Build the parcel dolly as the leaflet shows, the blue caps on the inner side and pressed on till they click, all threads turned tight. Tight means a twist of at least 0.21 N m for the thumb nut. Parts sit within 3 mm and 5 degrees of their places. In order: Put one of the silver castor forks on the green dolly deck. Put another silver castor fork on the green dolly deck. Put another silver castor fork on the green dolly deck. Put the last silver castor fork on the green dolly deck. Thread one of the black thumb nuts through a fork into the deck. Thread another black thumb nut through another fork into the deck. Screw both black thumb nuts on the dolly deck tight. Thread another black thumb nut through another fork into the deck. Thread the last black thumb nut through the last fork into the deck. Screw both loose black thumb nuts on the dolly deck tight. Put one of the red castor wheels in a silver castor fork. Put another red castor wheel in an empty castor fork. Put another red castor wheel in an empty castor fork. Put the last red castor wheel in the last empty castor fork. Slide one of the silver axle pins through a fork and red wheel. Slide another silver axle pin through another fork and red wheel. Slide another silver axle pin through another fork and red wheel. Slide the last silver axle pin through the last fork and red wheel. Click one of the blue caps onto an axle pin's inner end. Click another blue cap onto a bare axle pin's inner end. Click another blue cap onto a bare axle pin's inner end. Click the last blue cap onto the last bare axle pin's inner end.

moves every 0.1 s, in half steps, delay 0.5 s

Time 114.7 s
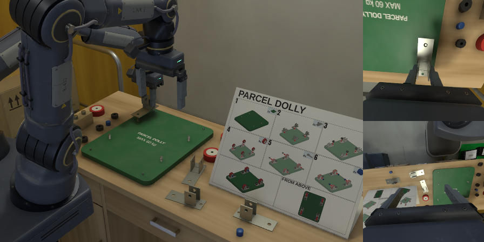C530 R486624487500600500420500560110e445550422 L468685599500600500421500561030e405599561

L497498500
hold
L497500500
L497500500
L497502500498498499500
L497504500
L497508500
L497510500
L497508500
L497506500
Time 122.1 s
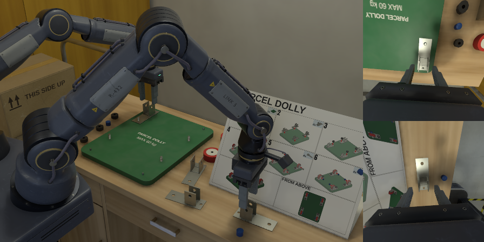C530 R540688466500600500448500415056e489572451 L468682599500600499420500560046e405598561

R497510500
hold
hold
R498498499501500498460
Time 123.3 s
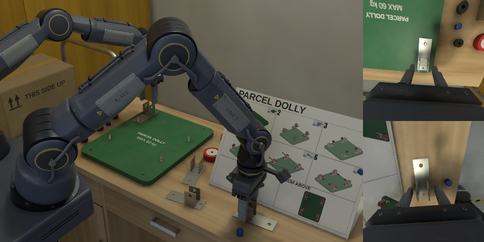C530 R540696466500600500447500415045e493576453 L468682599500600499420500560046e405598561

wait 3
R497490500
R496480502
R489460507500494500500
R479446517500486500500
R459436531501472498500
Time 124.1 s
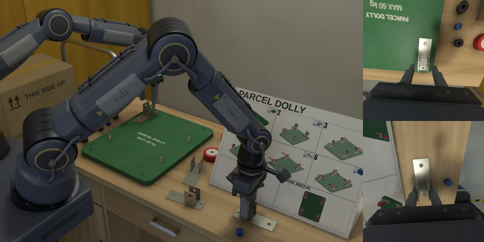C530 R540696466500600500447500415030e493576453 L468682599500600499420500560046e405598561

R438438548500458500500
R420452561500444500500
R407464571500434500500
R401476575500430500500
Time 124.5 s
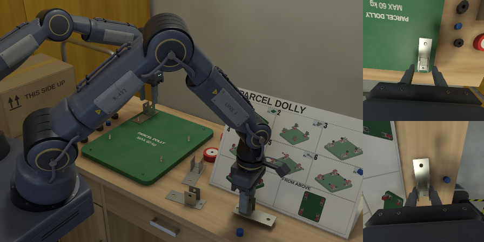C530 R539690468500600500450500413030e489572452 L468682599500600499420500560046e405598561

R397482574500428500500
R397488571500428500500
R395490570500430500500e477486522
R390492570499428502500e480488528
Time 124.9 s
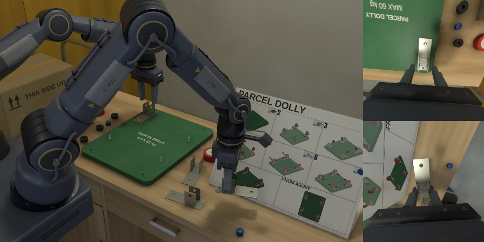C530 R524680480500600500486500401030e480562451 L468682599500600499420500560046e405598561

R393494566500430503500e486492530
R391498562502436501500e489496532
R399502555502450501500
R415512545500466500500
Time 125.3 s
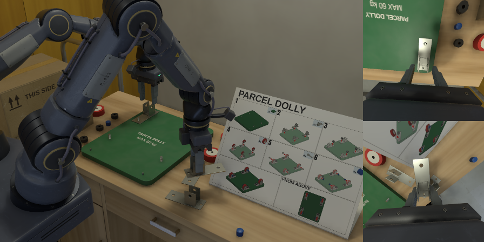C530 R502678495501600500537500407030e474558454 L468682599500600499420500560046e405598561

R435520533500480500500
R463528517500492500500
R484528507
R494520501
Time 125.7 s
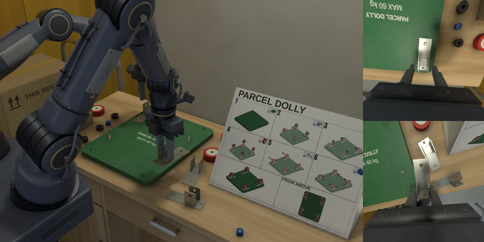C530 R481677508500600500573500432030e471557461 L468682599500600499420500560046e405598561

R497510500
R498504499
hold
hold
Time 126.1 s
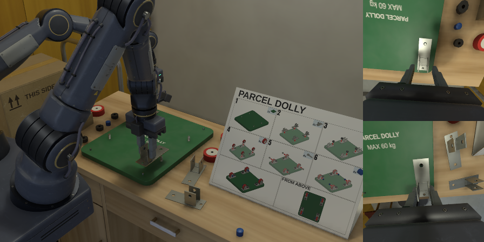C530 R472683512500600499580500439030e471559469 L468682599500600499420500560046e405598561

hold
hold
hold
R498498499
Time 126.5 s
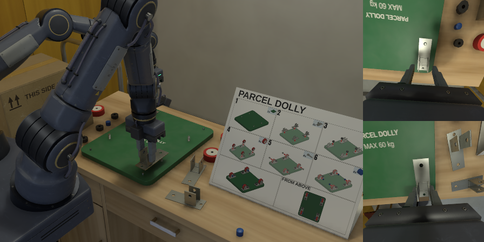C530 R472685512500600500579500439030e472560471 L468682599500600499420500560046e405598561

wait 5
R498498499
hold
R500500497503500500500
R500502497
R500504497
R498504499
R498508499
R498510499
R498508499
R498506499
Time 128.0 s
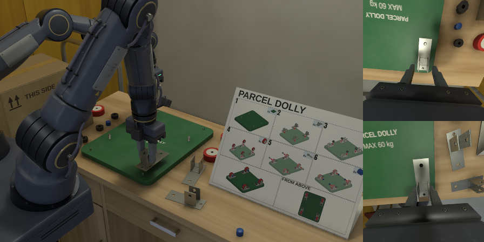C530 R473685512500600501579500439030e472560471 L468682599500600499420500560046e405598561

hold
hold
hold
R497498500
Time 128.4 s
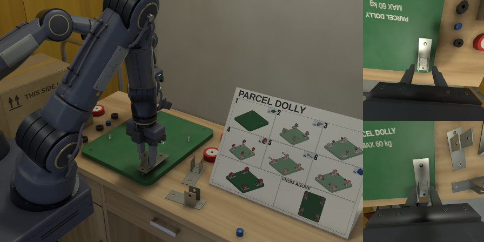C530 R473688512500600501579500439030e473561472 L468682599500600499420500560046e405598561

R497500500
R497504500
R498508499
R498510499
R498510499
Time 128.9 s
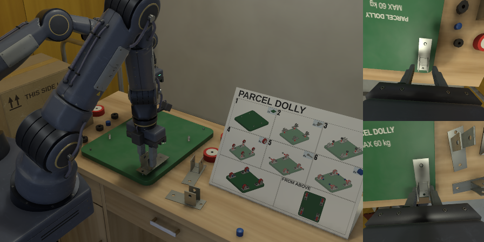C530 R473688512500600501579500439030e473561473 L468682599500600499420500560046e405598561

hold
R498502499
hold
hold
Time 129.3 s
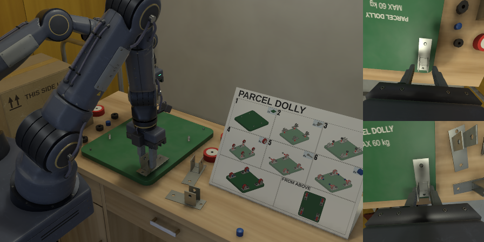C530 R473690512500600501579500439030e474562474 L468682599500600499420500560046e405598561

R498500499500500500516
hold
hold
R498500499501500498500
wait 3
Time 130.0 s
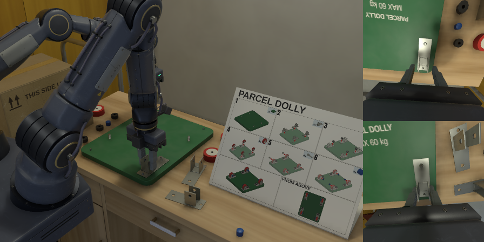C530 R473691512500600500579500439030e474563476 L468682599500600499420500560046e405598561

hold
R497490500
R497480500500502500500
R498462499500508500500
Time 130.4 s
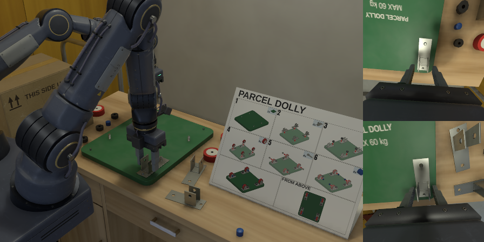C530 R473692512500600501579500439046e474563476 L468682599500600499420500560046e405598561

R503450500500516500510
R509442502500532500500
R516448505500548500500
R522460508500564500500
R528474507500576500500
R533486506500582500500
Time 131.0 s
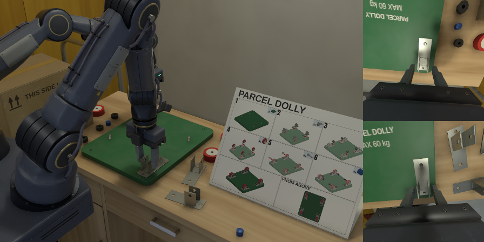C530 R473686512500600501577500436046e472560470 L468682599500600499420500560046e405598561

R535492508500582500500
R535498508500580500500
R535500508500580500500
R538502507500582500500e497506526
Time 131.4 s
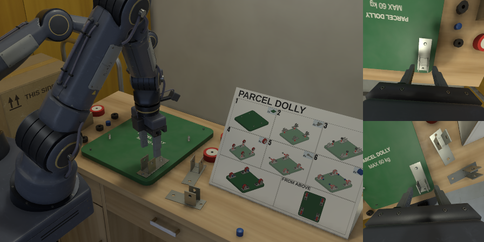C530 R477677513501600501549500413056e468556465 L468682599500600499420500560046e405598561

R539504506500582500500e497508529
R536508506500580500500e499508530
R535508505500580500500
R535508505500582500500
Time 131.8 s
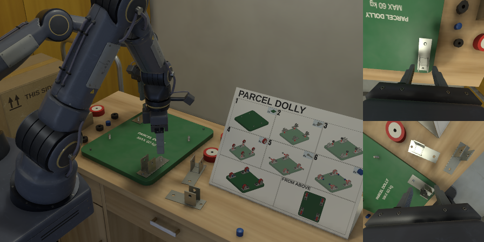C530 R484676515500600500492500400056e468556468 L468682599500600499420500560046e405598561

R534510502500580500500
R534510502500580500500
R536512503500582500500
R536512503500582500500
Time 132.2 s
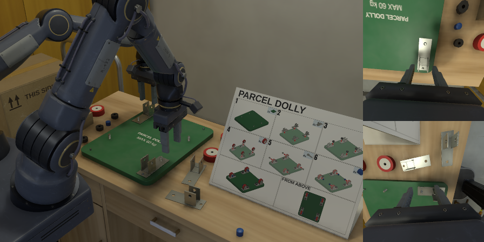C530 R492677516500600500438500422056e468558474 L468682599500600499420500560046e405598561

R533514504500580500500
R527516501500572500500
R524520502500562500500
R517516501501542498500
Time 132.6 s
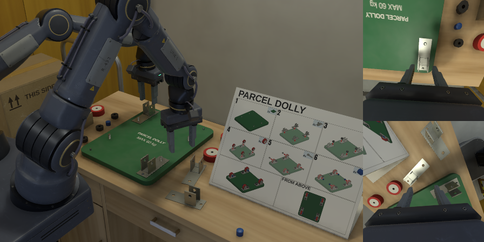C530 R500680517500600500405500469056e468561479 L468682599500600499420500560046e405598561

R510512500500526497500
R501504498498512499500
R498500499500504500500
hold
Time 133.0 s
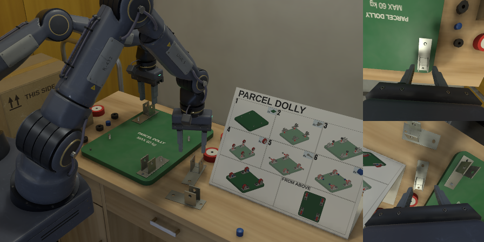C530 R507683518499600500403499523056e469564485 L468682599500600499420500560046e405598561

hold
hold
hold
hold
